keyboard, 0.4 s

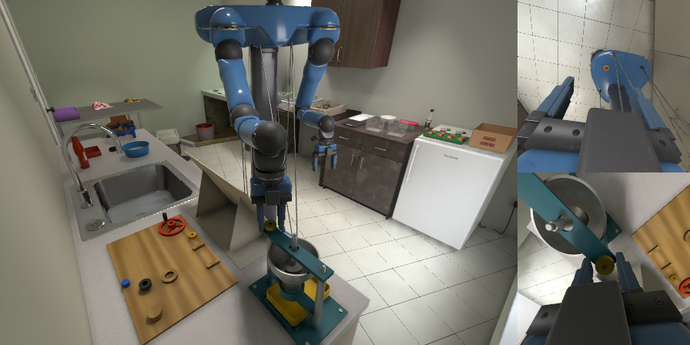R 24 407 494, 1 99 -11, -99 0 -10, 40. L 320 557 1112, 3 99 -10, -96 0 -29, 94. Base. Camera 634, -1 46 89, 100 2 0

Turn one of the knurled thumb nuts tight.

R> a1 f1 w1 i5 q7 j1
